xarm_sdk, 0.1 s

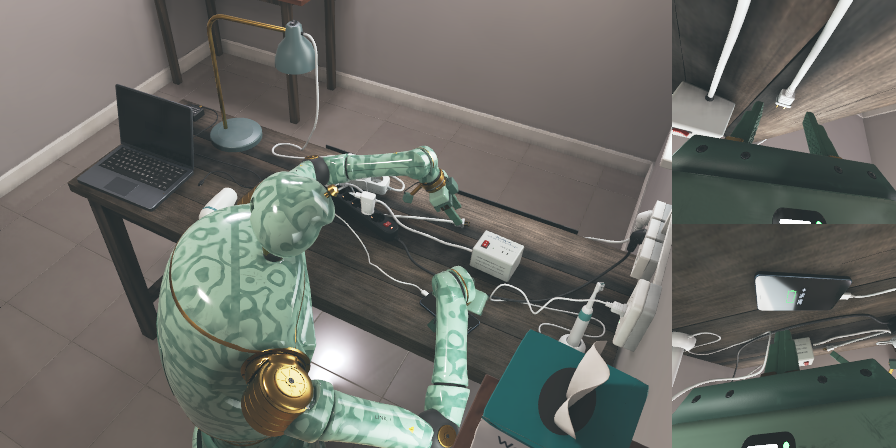R 547 64 907, 36 45 -82, -78 62 -1, 0. L 626 404 866, 55 -13 -82, 23 97 -1, 57. Base. Camera 147 -785 2029, 8 71 -70, 99 -13 -2
right.set_servo_cartesian([547.5, 64.4, 906.7, -179.1, 35.2, -127.8])
right.set_gripper_position(0)
left.set_servo_cartesian([626.3, 403.5, 866.3, -179.5, 34.4, 167.2])
left.set_gripper_position(437)
base.move(0.0, 0.0, 0.0)

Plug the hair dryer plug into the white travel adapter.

right.set_servo_cartesian([547.3, 64.5, 906.7, -179.1, 35.2, -127.8])
left.set_servo_cartesian([621.0, 411.3, 866.7, -179.5, 34.4, 168.0])
base.move(0.0, 0.0, -0.4)
